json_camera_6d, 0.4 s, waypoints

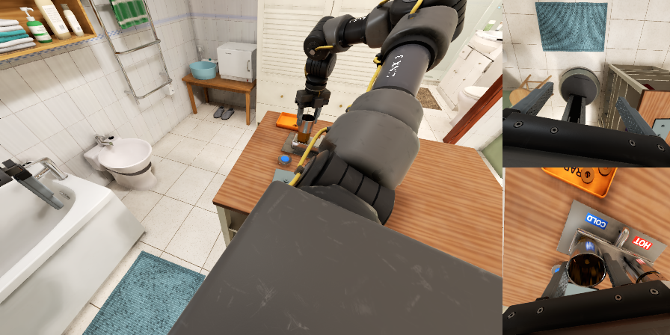R 220 -183 741, 0 70 72, 97 -16 16, 57. L -354 93 269, 0 70 72, 52 -61 60, 110. Base. Head -59 46. Camera 543, 0 -70 -72
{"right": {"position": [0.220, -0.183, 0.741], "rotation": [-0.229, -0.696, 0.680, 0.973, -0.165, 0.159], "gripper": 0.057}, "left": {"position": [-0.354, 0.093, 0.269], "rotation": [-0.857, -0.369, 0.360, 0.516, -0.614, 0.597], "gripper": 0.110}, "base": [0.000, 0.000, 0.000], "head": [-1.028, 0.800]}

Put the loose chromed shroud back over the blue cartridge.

{"right": {"position": [0.221, -0.181, 0.743], "rotation": [-0.224, -0.701, 0.678, 0.975, -0.161, 0.155], "gripper": 0.048}, "left": {"position": [-0.354, 0.093, 0.269], "rotation": [-0.857, -0.369, 0.360, 0.516, -0.615, 0.597], "gripper": 0.110}, "base": [0.000, 0.000, 0.000], "head": [-1.019, 0.799]}
